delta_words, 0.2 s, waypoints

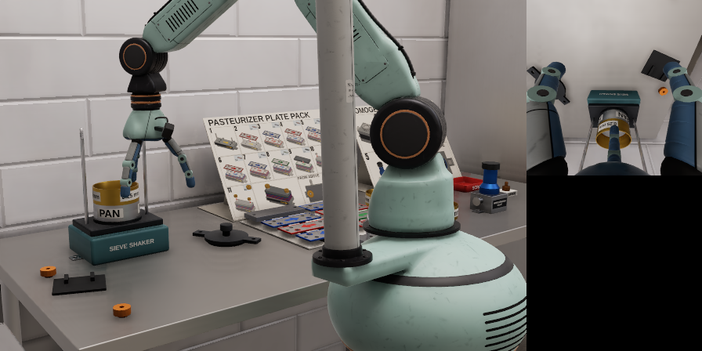R -231 270 1274, 1 100 0, -99 1 -10, 142, tips 0 -82 147, 71 41 146, -71 41 146. Base. Camera 460, 0 20 98, 100 0 0

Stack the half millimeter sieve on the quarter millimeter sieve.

R away 1 tipaway 0t500500500i499500500m501500500 B511469499
